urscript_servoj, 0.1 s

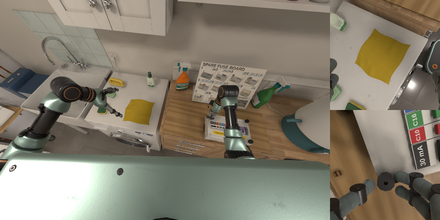R joints 10 11 98 12 -108 -154, 467 -295 98, 0 1 -100, -91 41 0, 27, tips 0 -22 146, 12 21 146, -12 22 146. L joints -3 51 131 61 -84 49, 439 270 257, 35 -32 -88, -92 -32 -25, 126, tips 0 75 145, 12 -74 147, -12 -74 147. Torso joints 926. Base. Camera 119 3 760, 49 1 -87, 3 -100 0
servoj([0.1785, 0.1975, 1.7164, 0.2144, -1.8869, -2.6912]) # right
rq_move(201) # right
set_thumb([0.000, -0.022, 0.146]) # right
set_index([0.012, 0.021, 0.146]) # right
set_middle([-0.012, 0.022, 0.146]) # right
servoj([-0.0495, 0.8909, 2.2780, 1.0716, -1.4599, 0.8635]) # left
rq_move(0) # left
set_thumb([0.000, 0.075, 0.145]) # left
set_index([0.012, -0.074, 0.147]) # left
set_middle([-0.012, -0.074, 0.147]) # left
set_torso([0.926])
set_base([0.000, 0.000, 0.0000])

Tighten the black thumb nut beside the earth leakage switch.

servoj([0.1761, 0.1966, 1.7206, 0.2129, -1.8897, -2.6677]) # right
rq_move(238) # right
set_thumb([0.000, -0.014, 0.145]) # right
set_index([0.012, 0.013, 0.146]) # right
set_middle([-0.012, 0.014, 0.146]) # right
servoj([-0.0498, 0.8918, 2.2781, 1.0721, -1.4591, 0.8637]) # left
set_base([0.000, 0.000, -0.0001])
